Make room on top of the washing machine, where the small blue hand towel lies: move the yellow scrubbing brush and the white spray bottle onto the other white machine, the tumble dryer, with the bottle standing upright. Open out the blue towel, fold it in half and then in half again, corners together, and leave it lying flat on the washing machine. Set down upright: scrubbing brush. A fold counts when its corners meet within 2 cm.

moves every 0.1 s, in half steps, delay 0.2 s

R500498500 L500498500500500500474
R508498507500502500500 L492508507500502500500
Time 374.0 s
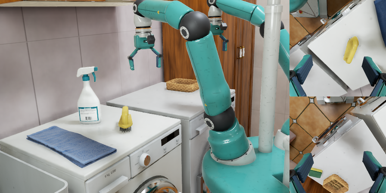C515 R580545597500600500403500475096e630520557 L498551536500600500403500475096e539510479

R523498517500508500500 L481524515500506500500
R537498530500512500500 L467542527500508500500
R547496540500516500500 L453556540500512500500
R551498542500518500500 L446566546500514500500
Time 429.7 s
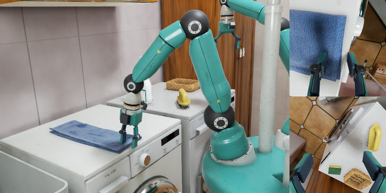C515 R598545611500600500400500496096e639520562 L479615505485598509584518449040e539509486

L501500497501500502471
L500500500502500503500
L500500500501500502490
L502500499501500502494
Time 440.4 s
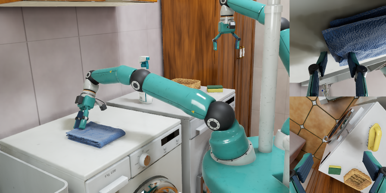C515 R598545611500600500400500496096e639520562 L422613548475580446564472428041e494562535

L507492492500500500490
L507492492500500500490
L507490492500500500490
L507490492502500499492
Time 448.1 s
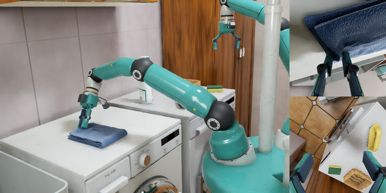C515 R598545611500600500400500496096e639520562 L427609542477581446567473431032e496552530

L492472507
L497454502502500499540
L497446499509500500536
L497448499518498499500
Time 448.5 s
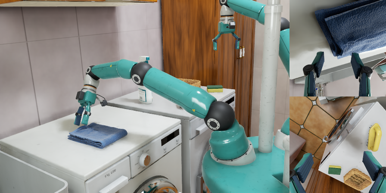C515 R598545611500600500400500496096e639520562 L425604545477581446567473431062e495555532

L495460498527496499500
L492476498533496498500
L492486498534496499500
L493486499534496499500
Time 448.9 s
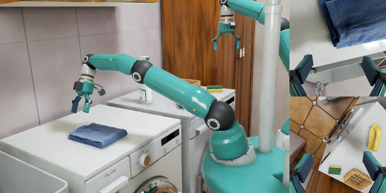C515 R598545611500600500400500496096e639520562 L424595545479589459568483429096e495551528

L493484499533496498500
L491484500535496497500
L491484500536498498500
L493484499534496499500
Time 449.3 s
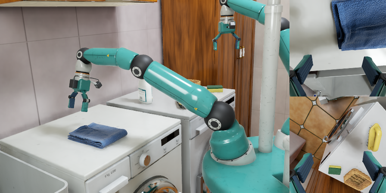C515 R598545611500600500400500496096e639520562 L422593545481597482570500429096e495545520

L495484498531496499500
L494486501529496498500
L494488501522498499500
L497490499515500498500
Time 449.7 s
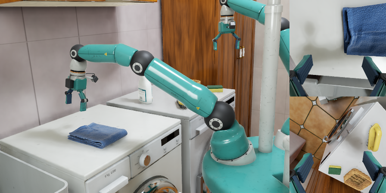C515 R598545611500600500400500496096e639520562 L421590545483598506572517433096e496541512

L499494498
L499498498503500501500
L500498500
hold
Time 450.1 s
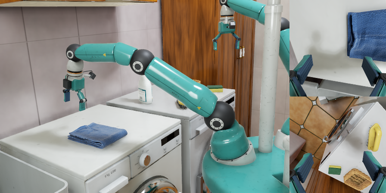C515 R598545611500600500400500496096e639520562 L420588545483597515573522435096e496540510

hold
hold
hold
hold
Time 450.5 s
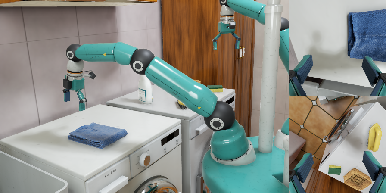C515 R598545611500600500400500496096e639520562 L420588545483597515573523435096e496540510

hold
hold
hold
hold
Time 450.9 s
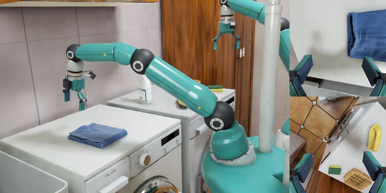C515 R598545611500600500400500496096e639520562 L420588545483597515573523435096e496540510

hold
hold
hold
hold
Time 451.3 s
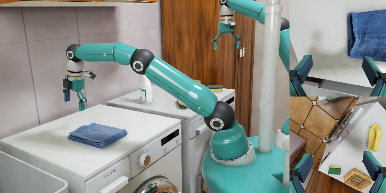C515 R598545611500600500400500496096e639520562 L420588545483597515573523435096e496540510

done
